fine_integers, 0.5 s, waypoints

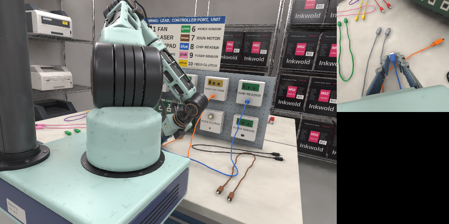R 470 195 25, 27 65 -71, 92 -39 -1, 25. Base. Camera -254 -241 369, 85 46 -24, 49 -87 7
47025,19466,2451,-21501,-14108,-8670,2502,0,0,0

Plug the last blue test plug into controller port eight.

47015,19459,2433,-21505,-14102,-8673,4,-16,0,1
